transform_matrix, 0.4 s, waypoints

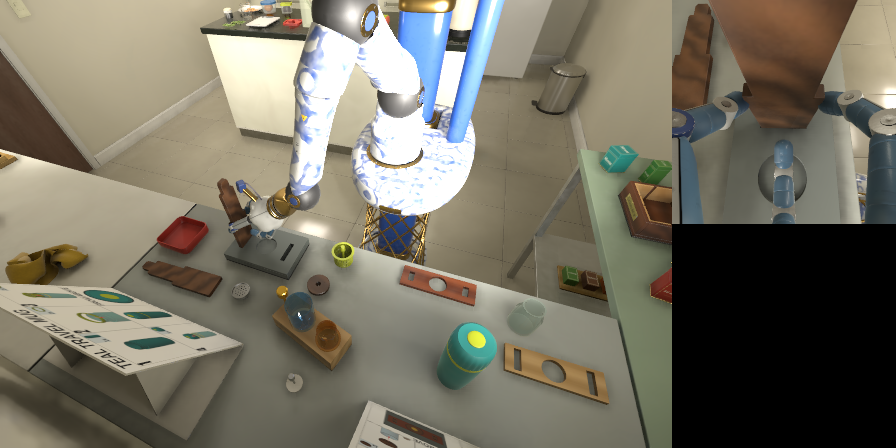R 392 -310 98, 2 -76 -65, -87 30 -38, 56, tips 0 -41 147, 35 20 146, -23 13 144. Base. Camera 799 148 679, -62 -29 -73, -37 93 -5
matrix: -0.488 -0.872 0.019 0.392 -0.572 0.304 -0.762 -0.310 0.659 -0.383 -0.647 0.098; gripper: 0.056; thumb: 0.000 -0.041 0.147; index: 0.035 0.020 0.146; middle: -0.023 0.013 0.144
base: 0.000 0.000 0.000

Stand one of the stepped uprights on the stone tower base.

matrix: -0.488 -0.873 0.019 0.392 -0.574 0.304 -0.760 -0.311 0.658 -0.381 -0.649 0.099; gripper: 0.057; thumb: 0.000 -0.042 0.147; index: 0.036 0.021 0.146; middle: -0.024 0.014 0.144
